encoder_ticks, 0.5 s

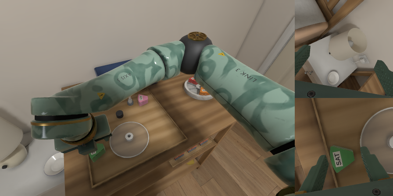R joints 112 8 -95 113 -138 109 72, 451 29 868, 31 -1 -95, -2 -100 1, 56. L joints 65 127 -10 127 -103 85 57, 399 460 1165, 70 29 -66, 65 -63 42, 110. Torso joints 185. Base. Head -25 43. Camera 213 -34 1222, 66 -31 -68, -42 -91 0
3327,2134,970,3330,480,3283,2864,56,2786,3492,1930,3498,877,3017,2694,110,185,0,0,2048,1763,2536

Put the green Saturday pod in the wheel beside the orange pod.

3320,2119,961,3321,468,3282,2879,56,2788,3491,1929,3497,878,3017,2693,110,185,0,0,2048,1764,2536
